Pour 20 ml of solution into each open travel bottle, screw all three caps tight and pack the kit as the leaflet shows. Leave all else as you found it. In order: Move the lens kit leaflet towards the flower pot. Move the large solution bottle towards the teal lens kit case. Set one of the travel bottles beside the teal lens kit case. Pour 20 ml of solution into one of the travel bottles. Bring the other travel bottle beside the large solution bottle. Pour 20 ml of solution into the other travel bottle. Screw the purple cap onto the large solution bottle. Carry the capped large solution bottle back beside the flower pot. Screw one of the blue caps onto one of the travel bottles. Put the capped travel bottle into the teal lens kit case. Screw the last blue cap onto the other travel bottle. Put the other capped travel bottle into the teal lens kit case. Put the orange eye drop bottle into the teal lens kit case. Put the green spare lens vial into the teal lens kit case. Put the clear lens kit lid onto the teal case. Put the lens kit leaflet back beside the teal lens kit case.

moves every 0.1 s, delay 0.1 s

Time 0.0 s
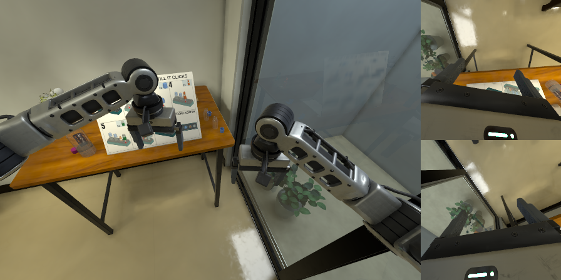C545 R532606316500600500400500505110e586579277 L463592336500600500400500505110e406552294

hold
B501500503
B502500511
B505500522
L499500500 B507500533
B509500543
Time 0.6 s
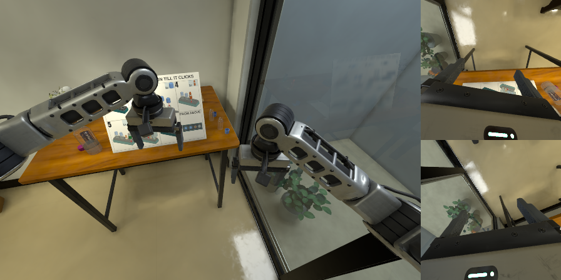C545 R532606316500600500400500505110e586579277 L463592336500600500400500505110e406552294

R499500500 B511501552
B513501560
R499500501 L499501500 B515501567
B516501572
B516501575
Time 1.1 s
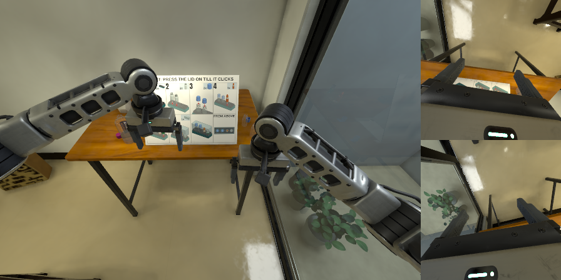C545 R531606316500600500400500505110e585579277 L462592336500600500400500505110e406552294

B516501577
B516501578
B517501577
B516501574
B515501570
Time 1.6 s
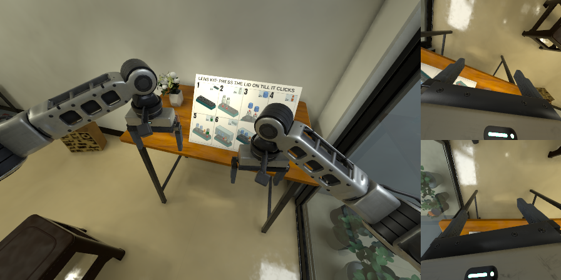C545 R531606316500600500400500505110e585579277 L462592336500600500400500505110e406552294

B514501565
B512501558
B510501549
B509500539
B507500529
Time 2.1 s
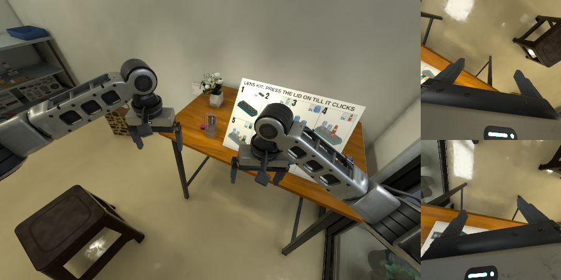C545 R532606316500600500400500505110e586579277 L463592336500600500400500505110e406552294

B504500519
R501500499 L501499500 B501500509
hold
hold
hold
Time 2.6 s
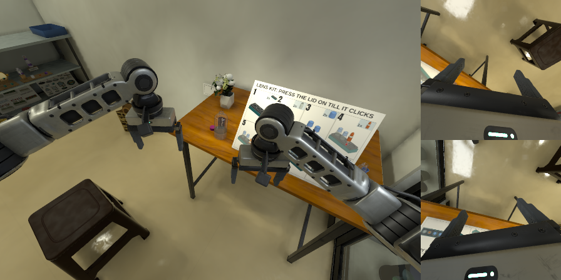C545 R532606316500600500400500505110e586579277 L463592336500600500400500505110e406552294

hold
hold
R502493511507500502500e510493501 L508491507506507496500
R505486525515499505500e522484502 L517480516513515492500
R508477539523498509500e532477499 L526468525521523490500
R510470549530498511500e532481492 L533460531528529489500
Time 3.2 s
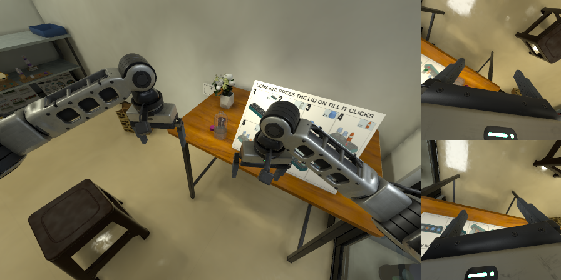C545 R533602323495599515400494504110e594572277 L468586341509599513402506521110e406550295

R511466554533498512500e525493484 L537455534533531490500
R512464554534498512500e518502480 L537453534536530492500
R512463554535498511500 L536452534538527495500
R513462553535499511500 L536451533540525498500
R513461553535499511500 L536450532542522501500
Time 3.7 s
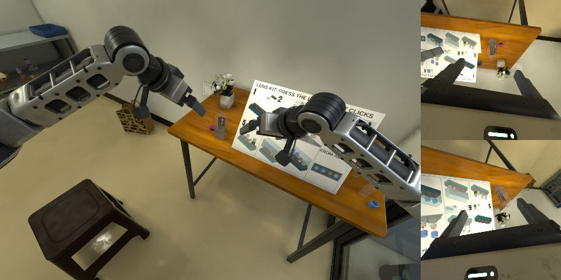C545 R539583352474568568404474490110e603572269 L487561359540572557428486568110e407547296

R513460551535499511500 L535449532543518502500
R512459545535499512500 L534449532544515504500
R510457537534498512500 L534449530546511506500
R505453521534496512500 L534449529547507506500
R500449503533494512500 L533450527546504506500
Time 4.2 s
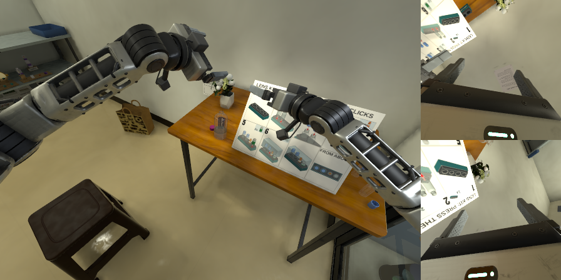C545 R545560376462508592412467467110e600577266 L506533377557517580453427549110e417549301

R496446487532492512500 L532453518543503505500
R493444476532490512500 L531457505540504503500
R493448470530488511500 L530467485533511501500
R496454469526488508494 L529476467526519500500
R503470470518487500500 L528481453521526499500
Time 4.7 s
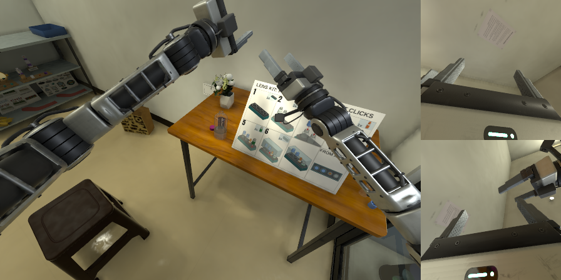C545 R542531366451450571428478435110e599579264 L523510378568466564461408493110e432557303

R509487470510487492488 L527486445518530500500
R517504471503487483500 L522493447517528504500
R521516471497486477493 L515501453516524509492
R525522472495486474500 L508512462516520516500
R527525471494487473492 L502521470517516522486
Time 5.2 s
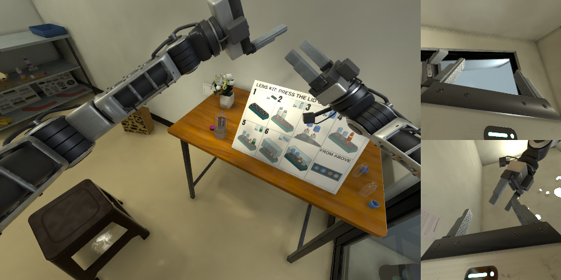C545 R550530349423460550445501417090e622553254 L535506351591461511463409481110e429549305

R528526471494487472500 L497528476518513525500
R529525471494486473492 L494531478519513525480
R530526471494485473500 L492532479519514525500
R530526470495485473493 L492532480519515525488
R531526470495484473500 L491532479519516524500
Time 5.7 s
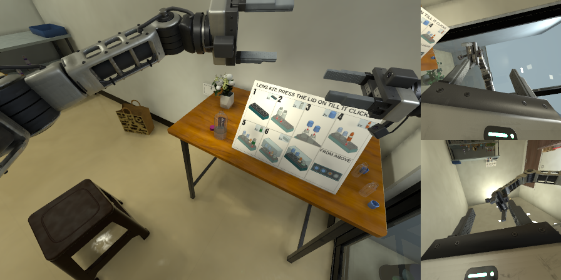C545 R565543333404509528473514405067e629537246 L533522338598507480497411454084e423531307

R532525470494484474492 L490531479518518522493
R532525470494484474500 L490531479517520522500
R533524470495483474494 L489531479516521522494
R532523470495483476500 L488530479515522521500
R529521473495484478497 L488529481514523520495
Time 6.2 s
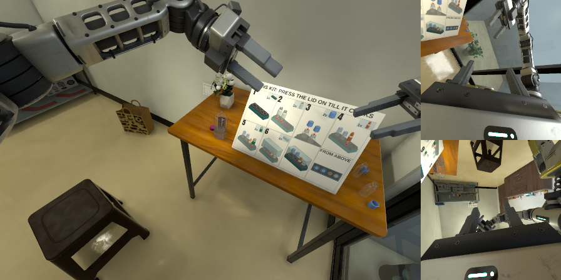C545 R583556316416554497509509401053e629534246 L527539327572555458509433427071e431520308

R523515481496488483500 L488528482513523519500
R515509488498492489500 L488525483511522517500
R506505494499496495500 L490518488507517513500
L494511492504511509500
L497505496502506504500
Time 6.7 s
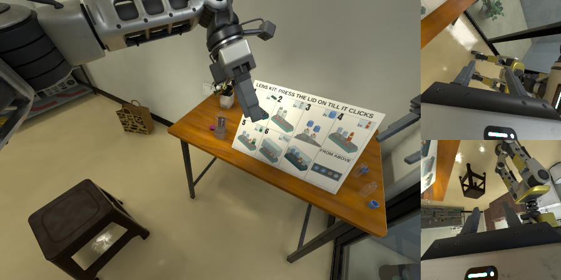C545 R592562308431570482526500403050e629534247 L521552318534580451496449414066e441515309

R500500501 L499502499501502501497
hold
hold
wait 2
B503500500
B513500499
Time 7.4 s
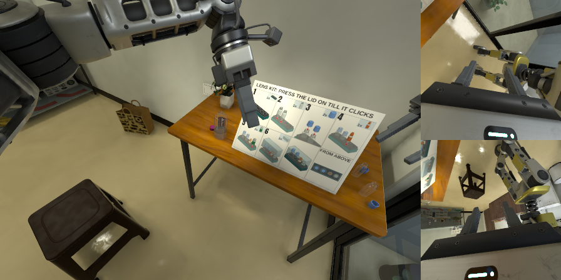C545 R592562308431570482526500403050e629534247 L521553318531582451494450413063e442515309

B528500498
B541500498
B551500498
B558500498
B560500497
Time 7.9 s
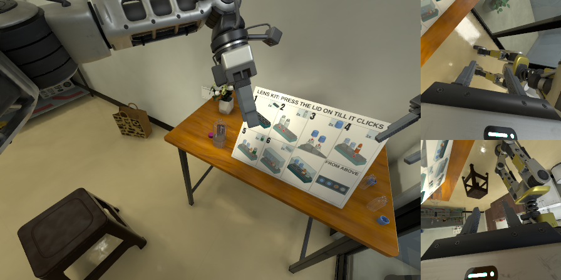C545 R592562308431571482526500403050e629534250 L521553318531582451494450413063e442515312

B558500497
B552500497
B543500498
B531500499
B518500500
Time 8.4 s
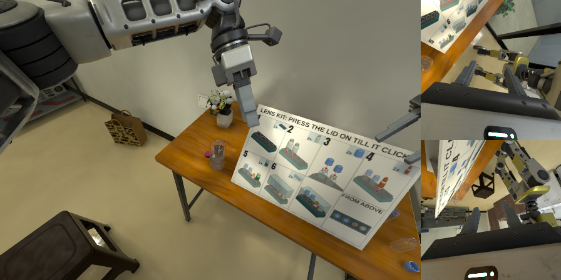C545 R592562308431570481526500403050e629534248 L521553318531581451494450414063e442515309

B508500496
B512499482
L501499499 B524499464
R502502502 B536499452
B538499450
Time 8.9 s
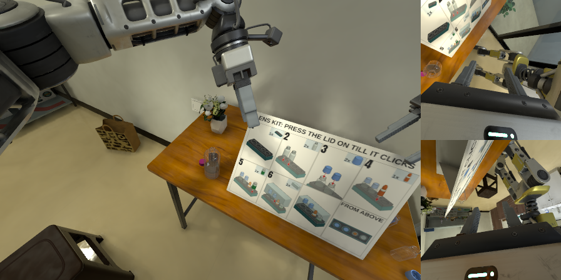C544 R592562308432571482526500403050e629534247 L521552318531582451494450413063e444515312

L500500500 B532499458
R500499498 B518499475
hold
R498499499 B500500500
L499500499 B501500499
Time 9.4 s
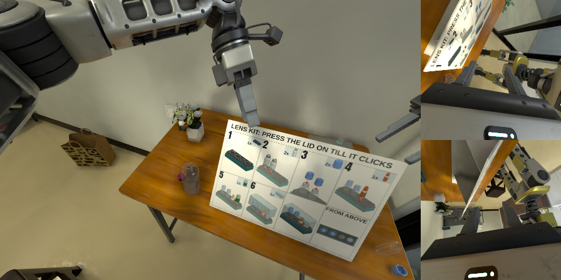C545 R592562308431570482526500403050e629534247 L521553318531581451494450414063e442515309

B502500496
L500501501 B504500495
R500499499 B505500494
B506500493
B506500491
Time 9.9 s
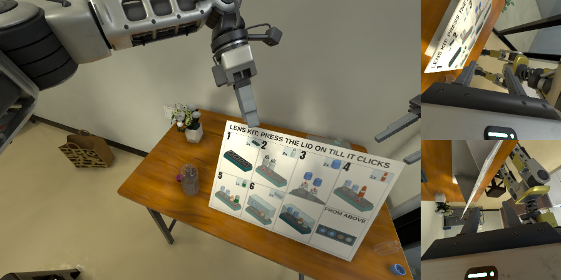C545 R592562308431570482526500403050e629534247 L521553318531581451494450413063e442515309

B507500490
B508500490
B508500489
B509500488
B509500487
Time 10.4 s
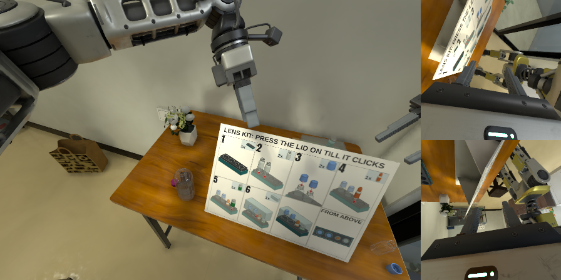C545 R592562308431570482526500403050e629534247 L521553318531581451494450414063e442515309

B510500487
B510500487
B510500486
B510500485
B511499485
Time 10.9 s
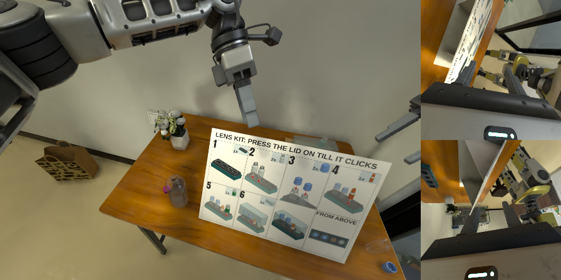C545 R592562308431570482526500403050e629534247 L521553318531582451494450413063e442515309

B511499486
B511500486
B510500486
B510500486
B510500486
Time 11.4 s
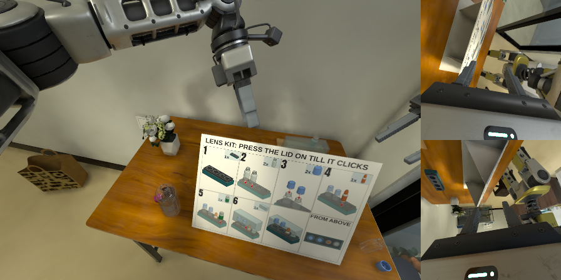C545 R592562308431570482526500403050e629534247 L521553318531581451494450414063e442515309

B510500486
B509500487
B508500489
B508500490
B508500490
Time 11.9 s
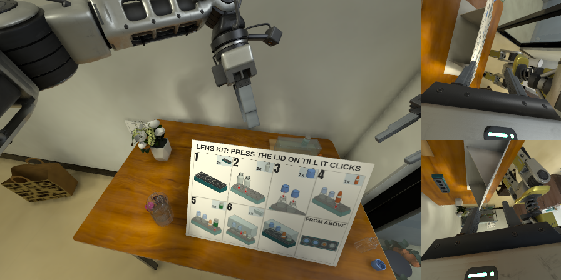C545 R592562308431570482526500403050e629534247 L521553318531582451494450413063e442515309

B507500490
B506500492
B505500493
R500500500 B504500494
B503500495
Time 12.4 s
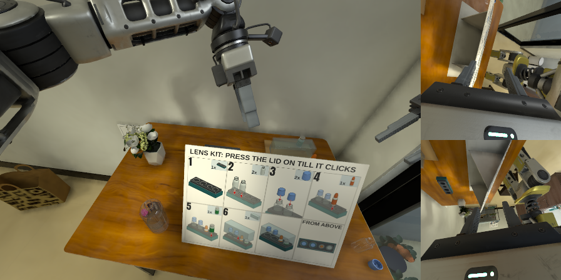C545 R592562308431570482526500403050e629534247 L521553318531581451494450414063e442515309

B503500497
B502500498
hold
hold
hold
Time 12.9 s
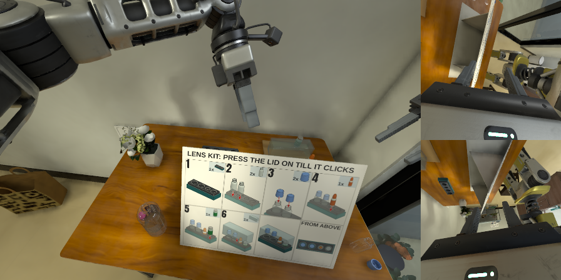C545 R592562308431570482526500403050e629534247 L521553318531581451494450414063e442515308

hold
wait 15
L506508500500502502500
L513517500501505505500
L521526500501508508500
L524530499501509509500
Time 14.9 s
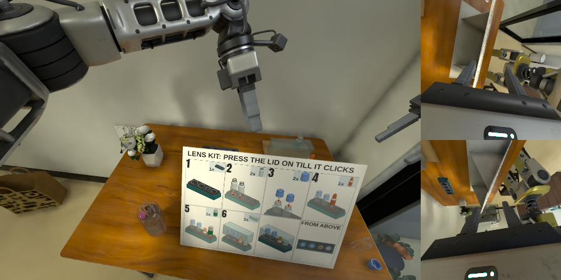C545 R592562308432571482526500403050e629534247 L524558318524583450492450413063e452517309

L519526499501507508500
L512516500501504505500
L505508500500502502500
L502502500
hold
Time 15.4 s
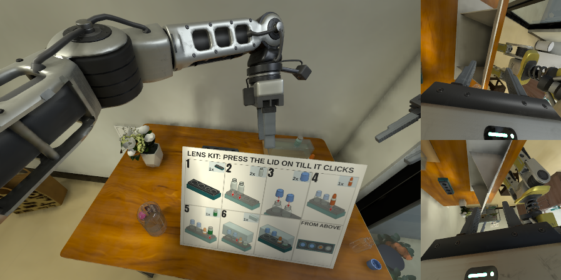C545 R592562308431570482526500403050e629534247 L532567317511585449489450414063e465521307

hold
L501506496
L502514492
L502523487
L503528484
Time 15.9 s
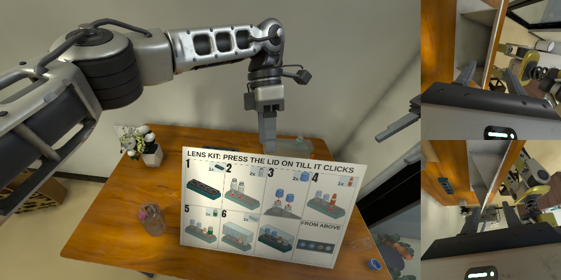C545 R592562308431570482526500403050e629534247 L533571315511585449489450414063e464523308

L503528484
L503525484
L503523486
L503522488
L502516491
